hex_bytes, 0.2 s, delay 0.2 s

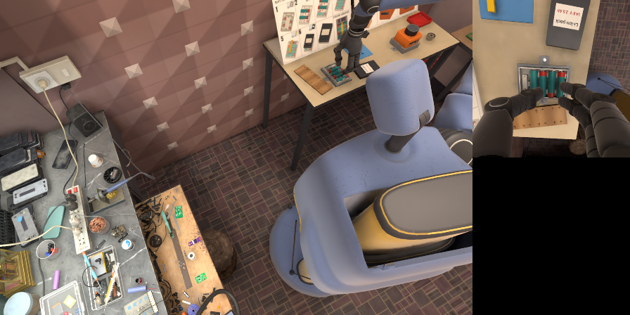R 439 970 978, -1 100 1, 43 1 -90, 27, tips 0 -25 177, 15 24 178, -15 24 178. Base. Camera 1849, -5 88 47, 100 6 0

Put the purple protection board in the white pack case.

8008057FD800800800D3980080080080080080080080080081B8278BB
